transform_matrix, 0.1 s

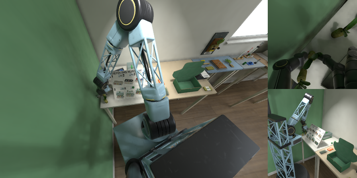R 578 223 57, 31 11 -94, 35 -94 0, 22, tips 0 -25 175, 30 112 167, 0 20 177, -30 117 164. Base. Camera 5 171 843, 51 -26 -82, -46 -89 0
matrix: 0.884 0.351 0.308 0.578 0.333 -0.936 0.112 0.223 0.328 0.003 -0.945 0.057; gripper: 0.022; thumb: 0.000 -0.025 0.175; index: 0.030 0.112 0.167; middle: 0.000 0.020 0.177; ring: -0.030 0.117 0.164
base: 0.000 0.000 0.000

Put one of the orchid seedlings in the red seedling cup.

matrix: 0.875 0.376 0.305 0.578 0.356 -0.927 0.120 0.223 0.328 0.003 -0.945 0.082; gripper: 0.007; thumb: 0.000 -0.012 0.170; index: 0.030 0.109 0.169; middle: 0.000 0.003 0.170; ring: -0.030 0.109 0.170
